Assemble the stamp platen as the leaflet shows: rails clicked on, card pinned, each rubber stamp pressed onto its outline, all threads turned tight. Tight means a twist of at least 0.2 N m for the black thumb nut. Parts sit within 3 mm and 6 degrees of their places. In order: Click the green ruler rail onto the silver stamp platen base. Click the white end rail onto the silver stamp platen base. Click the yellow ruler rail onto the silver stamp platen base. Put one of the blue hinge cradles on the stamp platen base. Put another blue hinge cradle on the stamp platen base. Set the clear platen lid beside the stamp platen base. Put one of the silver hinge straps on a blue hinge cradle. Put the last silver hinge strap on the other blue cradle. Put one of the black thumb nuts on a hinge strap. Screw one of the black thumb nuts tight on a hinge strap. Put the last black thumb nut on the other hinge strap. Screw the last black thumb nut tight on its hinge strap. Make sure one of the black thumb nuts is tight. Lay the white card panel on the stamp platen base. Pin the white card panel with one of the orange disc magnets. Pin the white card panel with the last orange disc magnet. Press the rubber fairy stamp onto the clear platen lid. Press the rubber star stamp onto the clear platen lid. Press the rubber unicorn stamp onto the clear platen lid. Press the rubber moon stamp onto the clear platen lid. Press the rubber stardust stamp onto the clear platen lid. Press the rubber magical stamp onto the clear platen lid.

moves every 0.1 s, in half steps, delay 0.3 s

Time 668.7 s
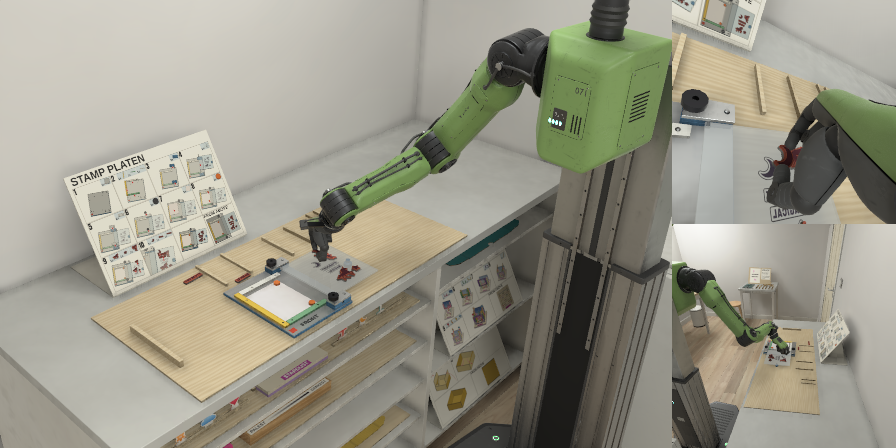C530 R491757660498600504472496596010t518529606i518564608m506545563r489543555e561690671

R499528498
R498516499
R500508500498498501500
hold
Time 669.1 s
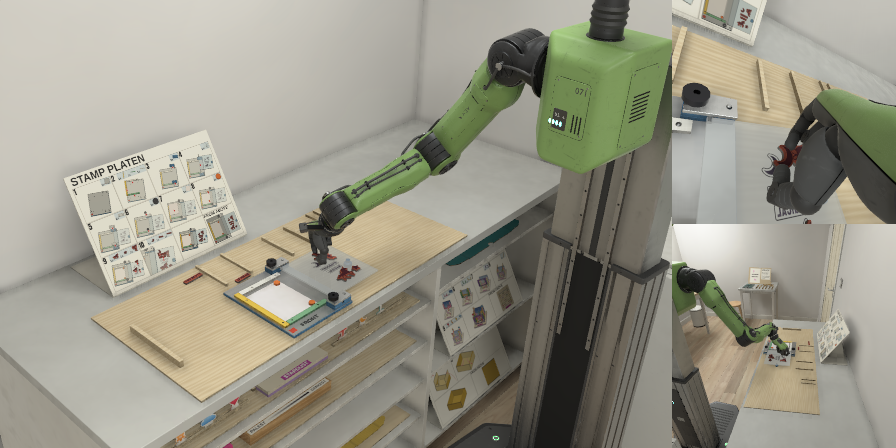C530 R491761660500600502472498596010t517529606i518564608m506545563r489543555e561692669

R500500500500500500500
hold
hold
R500504500500502500500
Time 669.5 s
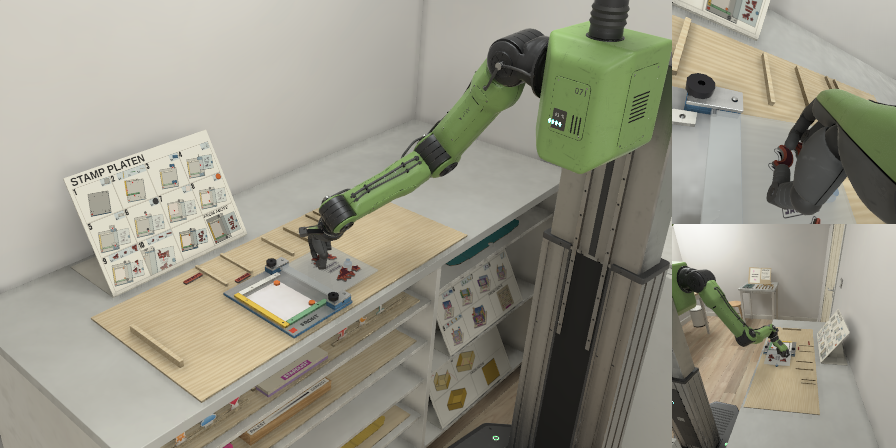C530 R491763660500600501471499596010t517529606i518564608m506545563r489543555e561692668

R500508500
R500508500499502498500
hold
R501502498
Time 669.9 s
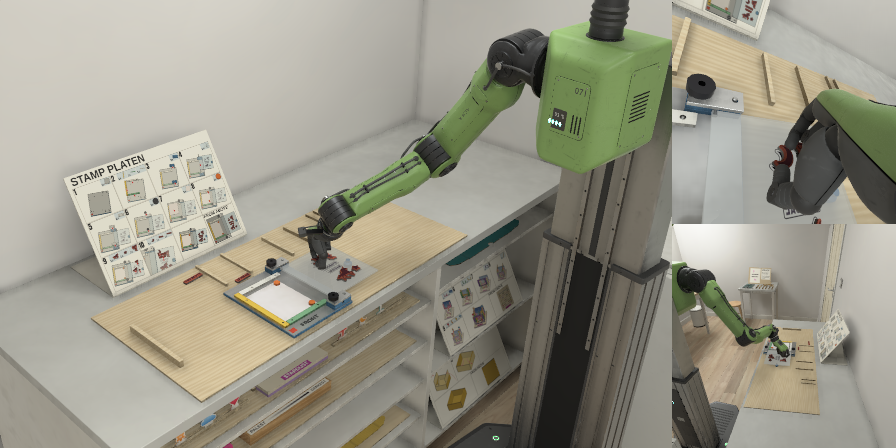C530 R491763660500600501472499596010t517529606i518564608m506545563r489543555e561692668

R502502499
hold
hold
hold
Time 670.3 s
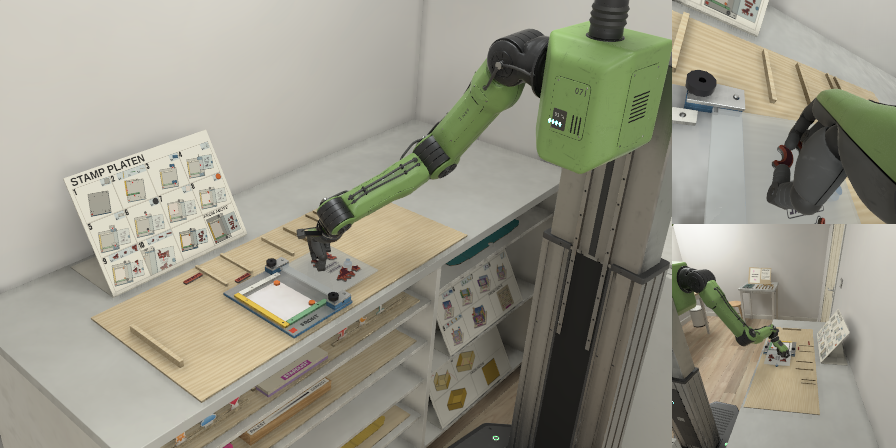C530 R491764659501600500472500596010t517529606i518564608m506545563r489543555e561692667

Rt500503499i501495498
Rt500501500i500498500
Rt500499500i500501500
Rt500498500i500502500
Rt500496500i500504500
hold
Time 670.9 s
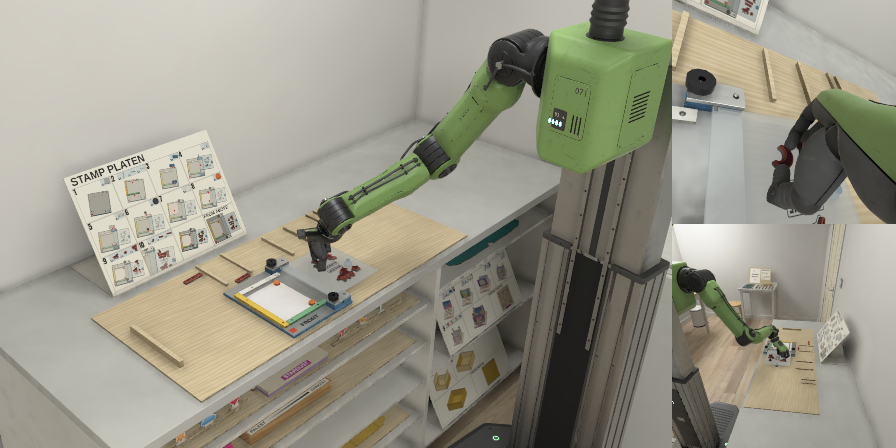C530 R491764659501600500472500596011t518529606i517565608m506545563r489543555e561692667

hold
Ri499502500
R500498500
R500494500
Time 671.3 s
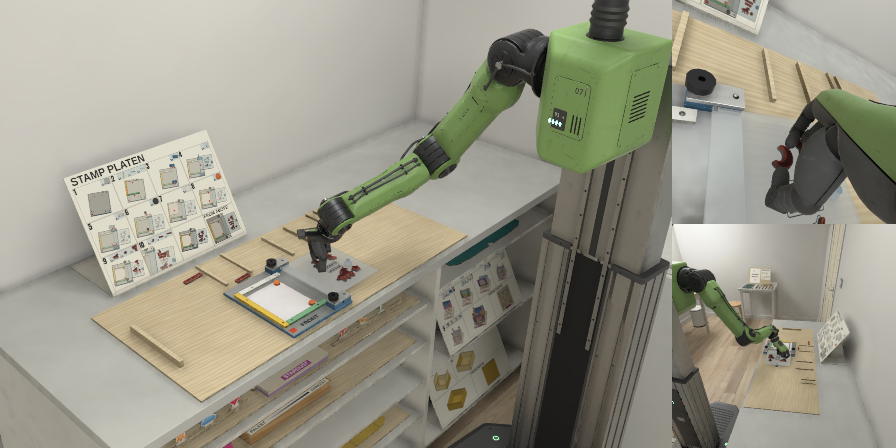C530 R491764659501600500472500596017t518525606i517568608m506545563r489543555e561692667

R500490500501500502500m500499503r500499503
R499486498i500499500m500499507r501497506
R502482499503500503500m500498507r501497506
R516476504503500503500m500500506r500498506
R527474507504500505500m500500504r500500505
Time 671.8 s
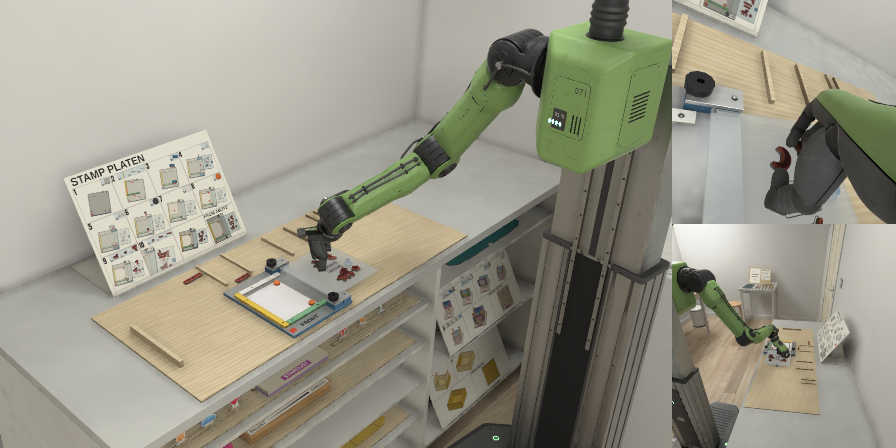C530 R491763660500600501472499596017t518525606i517570608m506544565r489543557e561692668

R522482506
Rm500500502
hold
hold
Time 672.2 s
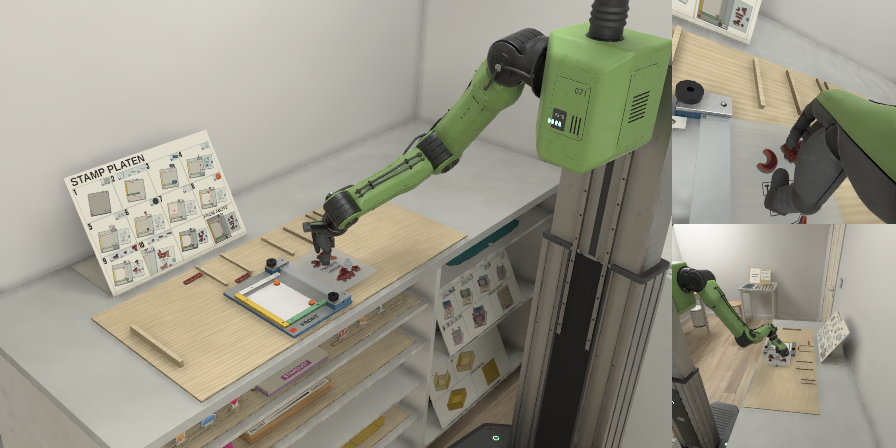C530 R495758660497600503472496596016t518525606i517569608m506543573r490540565e564690673

hold
R496504487498500499500
R493508475495500495500
R493510469494500493500
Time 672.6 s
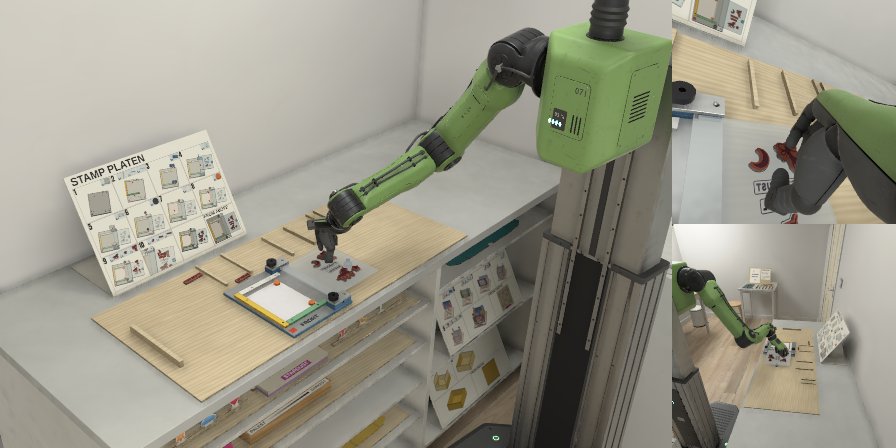C530 R495758661497600503473496596016t518525606i517569608m506543574r490541566e564690673

R492510471496500493500
R495510483
R501510496498500499500
R500508500
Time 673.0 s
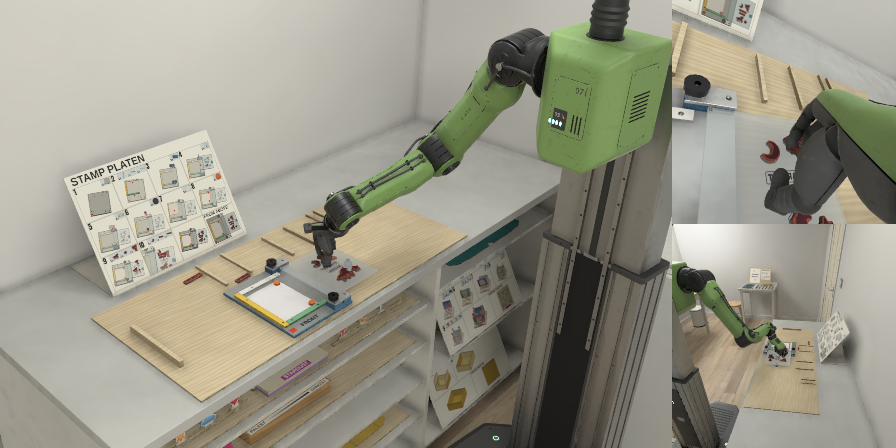C530 R494760655500600500473500596016t518525606i517569608m506543574r490541566e562693667

R500508500
R499508498499500498500
R499506498
R500504500
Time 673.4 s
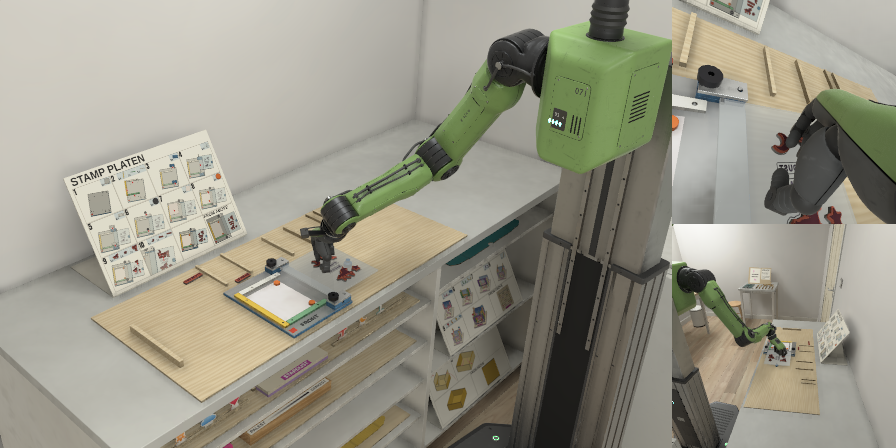C530 R493762654501600499473502596016t518525606i517569608m506543574r490541566e562693666

R501504502
hold
Ri500501500
hold
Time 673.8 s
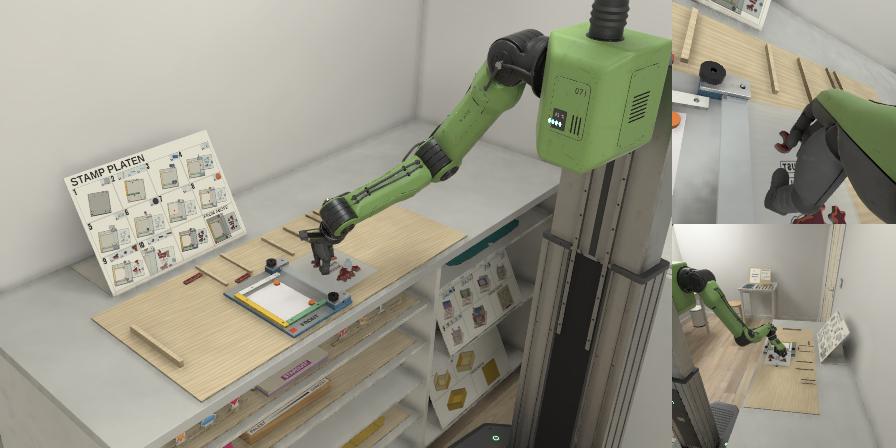C530 R493763654502600498473502596016t518525606i517568608m506543574r490541566e562693665

hold
R502504499i500502501
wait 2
R499466498504500501500t500504500i500497501
R499434498507500504500t500505500i500496501
R499448498i500495500
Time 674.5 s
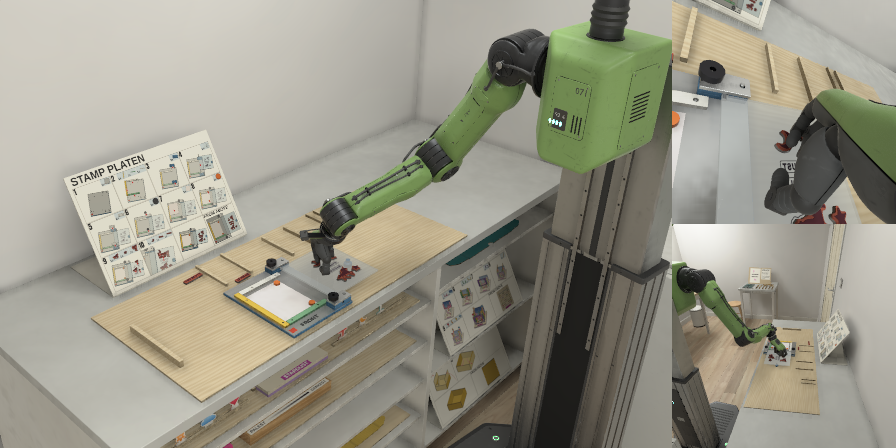C530 R493763654502600498473502596016t518525606i518569607m506543574r490541566e562693665

Rt500505498i501495498m500500499r500500499
R500498500t499500500i500499500m499500500r500500501
Rt500503498i501494498m500500499r500500499
Rt500499501i500501501m500500501r500500501
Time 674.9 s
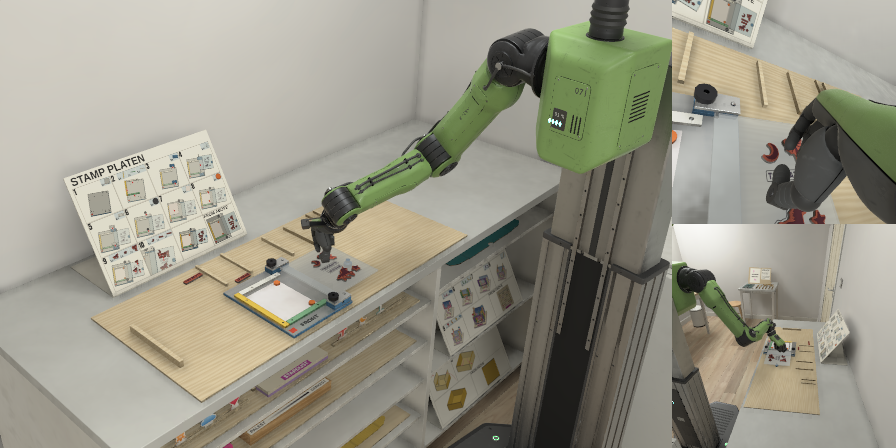C530 R494754654500600502473498596007t518531606i518563607m506543574r490541565e561692669

R500498500500498500500 B505500502
B514500506
B525500510
B535500513
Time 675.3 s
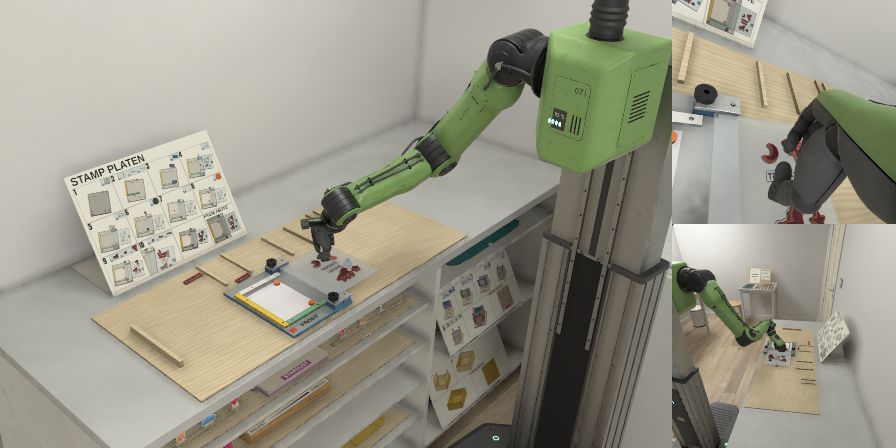C530 R492754653500600502471498596007t517531606i518563608m506543574r490541566e561692668

B544501516
R498502499 B551501519
B557501520
B562501522
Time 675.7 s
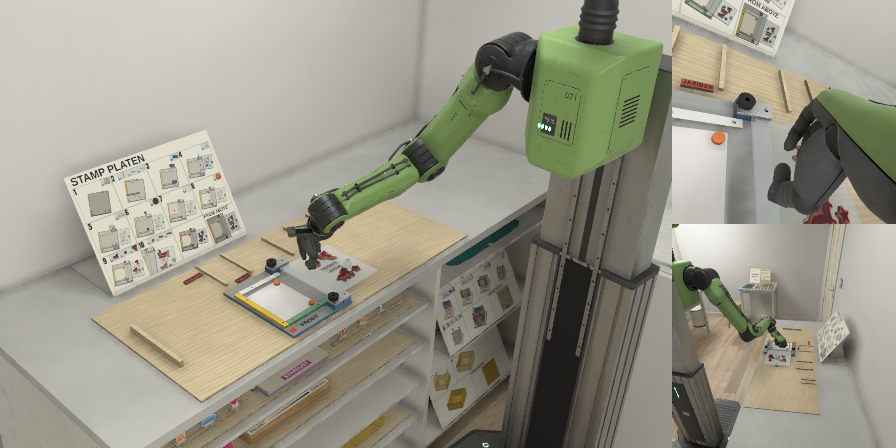C530 R480754639500600502468498595008t517530606i518564608m506543574r490541566e548691656

R499500496 B566502525
B568502525
B568502524
B566501523
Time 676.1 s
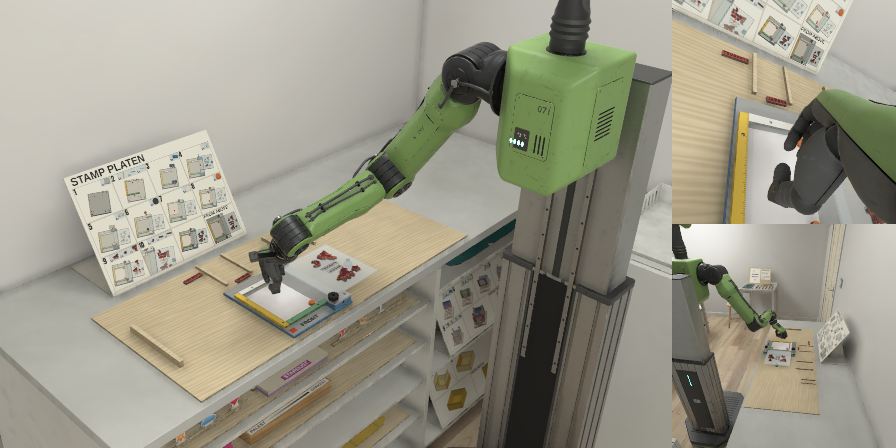C530 R459754611500600502462498592008t517530606i518564608m506543574r490541566e525691633

B564501522
B559501522
B553501520
B546501517
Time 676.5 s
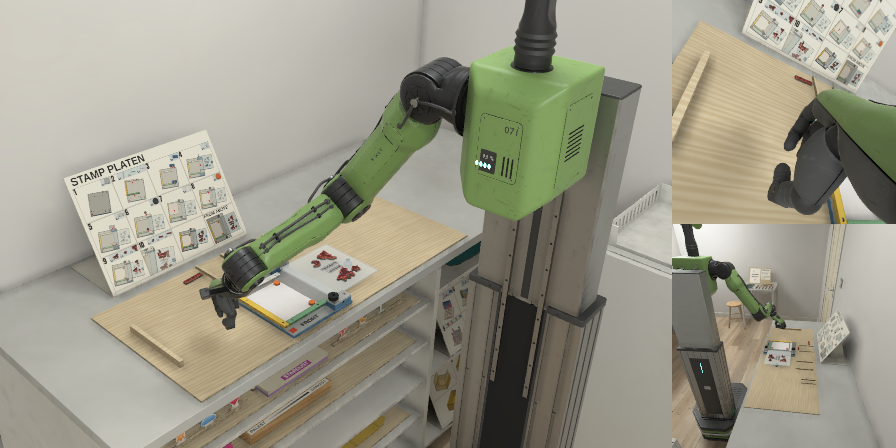C530 R438754579500600502455498589008t517530606i518564608m506543574r490541566e502692606

R503498503 B538501513
B528501510
B517500505
B507500502
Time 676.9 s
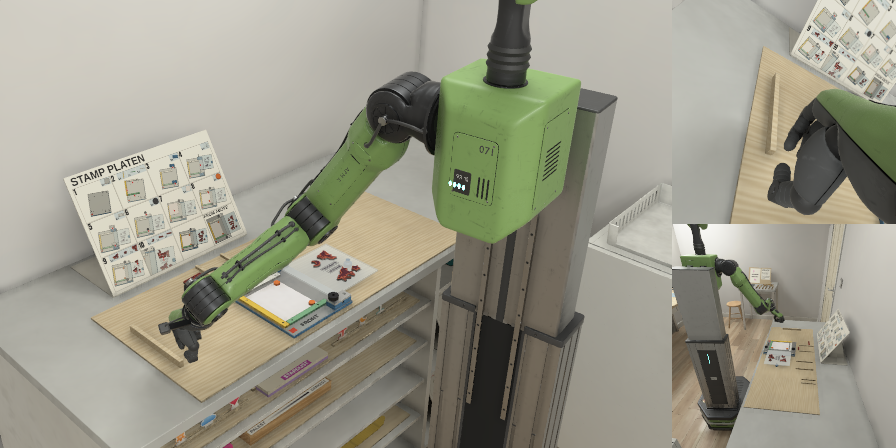C530 R424754554500600502450498587008t517530606i518564608m506543574r490541566e487691585

hold
hold
hold
hold
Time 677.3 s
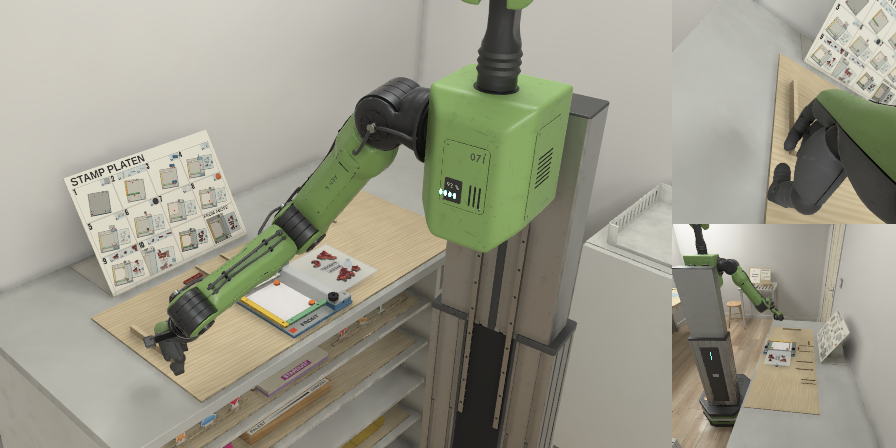C530 R421754550500600502450498586008t517530606i518564608m506543574r490541566e484691581

B500500500
B500500495
B500500486
B500500475
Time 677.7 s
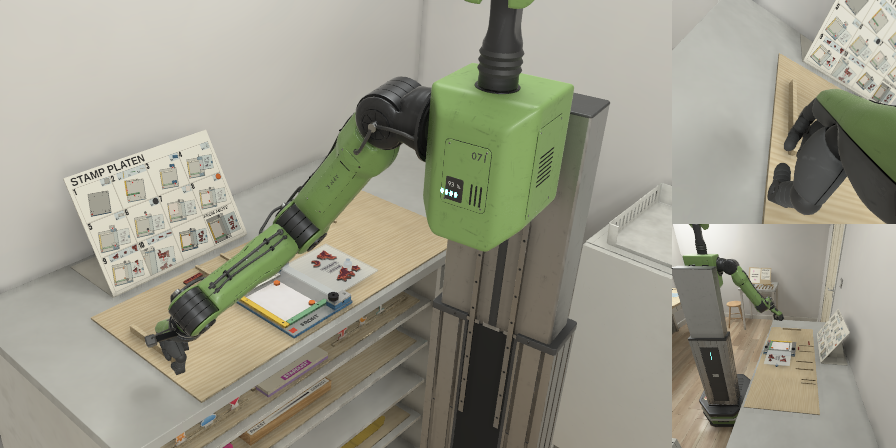C530 R421754550500600502449498586008t517530606i518564608m506543574r490541566e484691581

R501500502 B500500464
B500500455
R501500502 B500500446
B500500438
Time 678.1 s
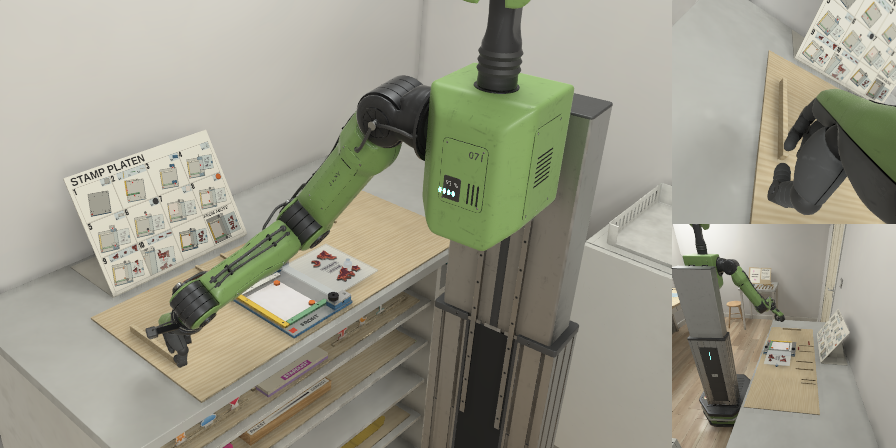C530 R422754559500600502455498589008t517530606i518564608m506543574r490541566e487691586

R501500502 B500500432
B500500428
B500500424
B500500421
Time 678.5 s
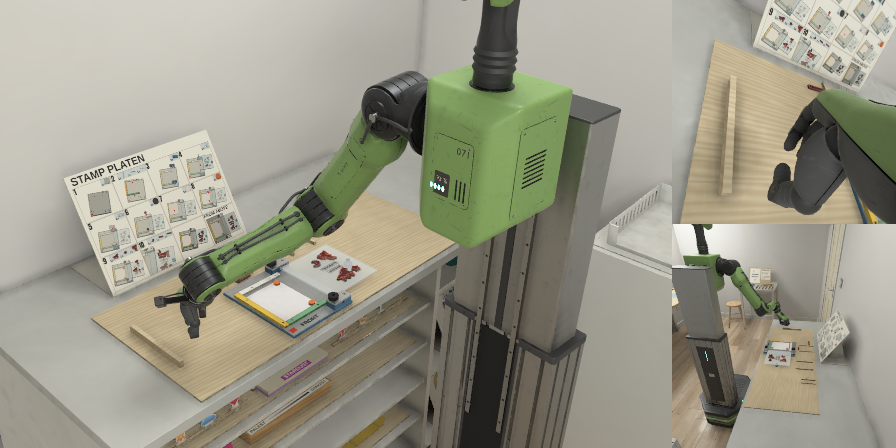C530 R428754586500600502472498596008t517530606i518564608m506543574r490541566e496691600

B500500420
B500500421
B500500423
B500500428
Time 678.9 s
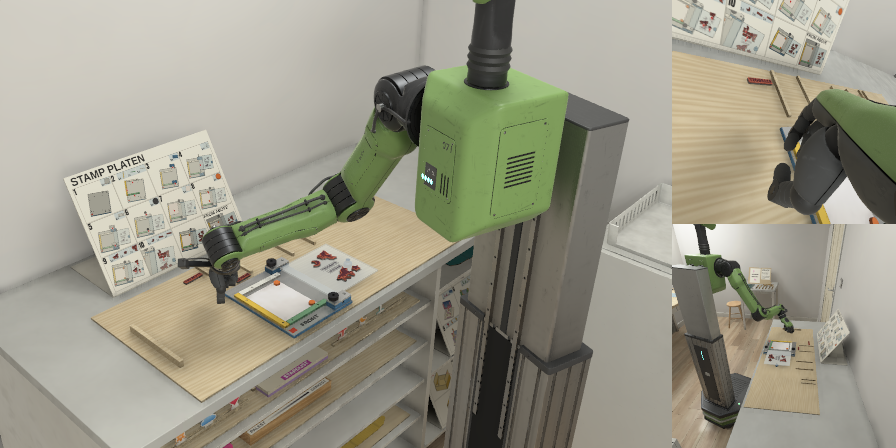C530 R442754618501600502495498600008t517530606i518564608m506543574r490541566e512691616

B500500433
B500500439
B500500446
B500500455
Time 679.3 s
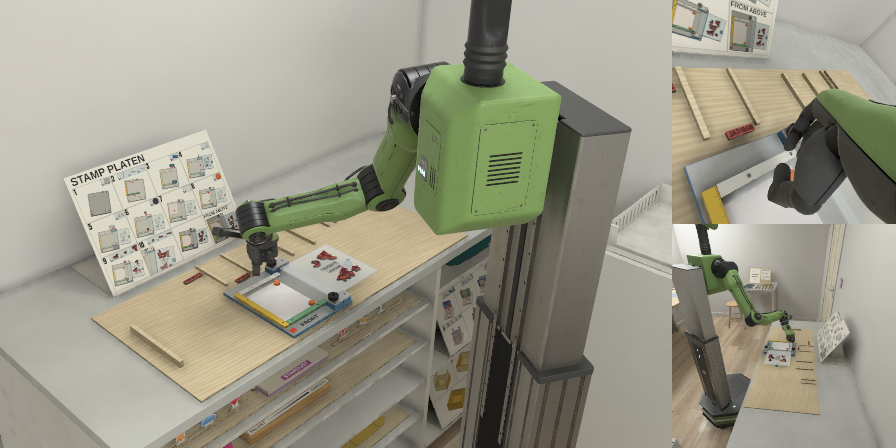C530 R462754643501600502517498598008t517530606i518564608m506543574r490541566e530691626

B500500465
R499498498 B500500475
B500500486
R498498499
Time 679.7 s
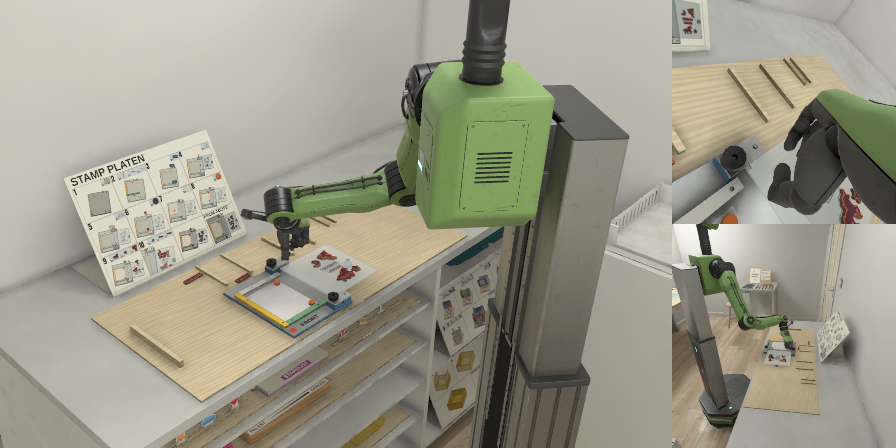C530 R478754657501600502531498595008t517530606i518564608m506543574r490541566e542691631

hold
hold
hold
hold
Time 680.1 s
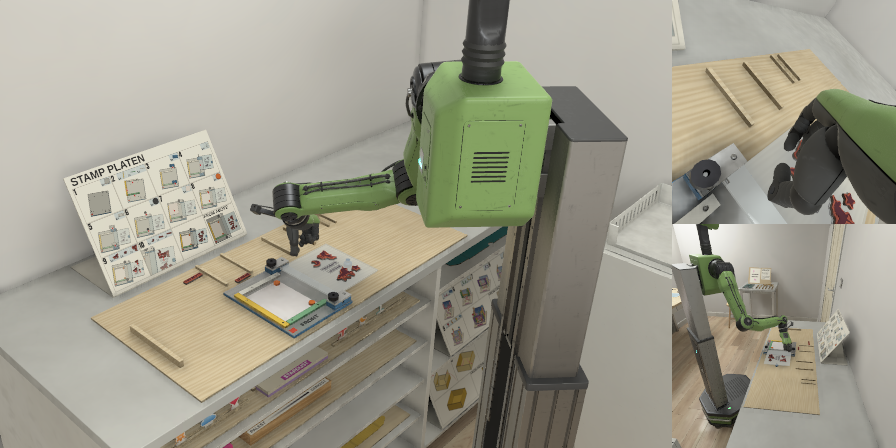C530 R480754659501600502534498594008t517530606i518564608m506543574r490541566e544691631

R481502497496490499500
R460506497494480500500
R443506495489470499500
R431506492489464499500
R421504491490458501500
